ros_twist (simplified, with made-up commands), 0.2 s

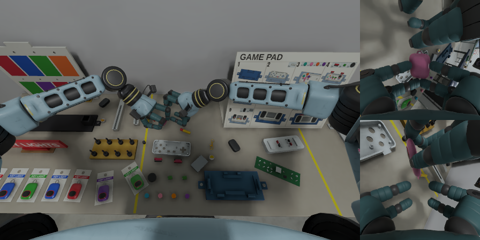R 480 47 841, 8 76 -64, 51 52 69, 28, tips 19 -22 109, 19 22 109, -19 22 109, -19 -22 109. L 411 55 854, -29 -64 -71, -29 -65 71, 27, tips 19 22 109, 19 -21 109, -19 -6 108, -19 6 108. Base. Head 0 56. Camera 125 0 1322, 56 0 -83, 0 -100 0

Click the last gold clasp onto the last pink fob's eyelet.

right_twist: {linear: {x: -0.018, y: 0.009, z: 0.002}, angular: {x: 0.02, y: 0.02, z: 0.02}}
right_gripper: {position: 0.028}
right_thumb: {thumb_x: 0.000, thumb_y: 0.000, thumb_z: 0.000}
right_index: {index_x: 0.000, index_y: 0.000, index_z: 0.000}
right_middle: {middle_x: 0.000, middle_y: 0.000, middle_z: 0.000}
right_ring: {ring_x: 0.000, ring_y: 0.000, ring_z: 0.000}
left_twist: {linear: {x: 0.000, y: 0.000, z: 0.000}, angular: {x: 0.00, y: 0.00, z: 0.00}}
left_gripper: {position: 0.012}
left_thumb: {thumb_x: 0.000, thumb_y: 0.000, thumb_z: 0.000}
left_index: {index_x: 0.000, index_y: 0.000, index_z: 0.000}
left_middle: {middle_x: 0.000, middle_y: 0.000, middle_z: 0.000}
left_ring: {ring_x: 0.000, ring_y: 0.000, ring_z: 0.000}
cmd_vel: {linear: {x: 0.000, y: 0.000}, angular: {z: 0.00}}
head: {pan: 0.00, tilt: 0.00}
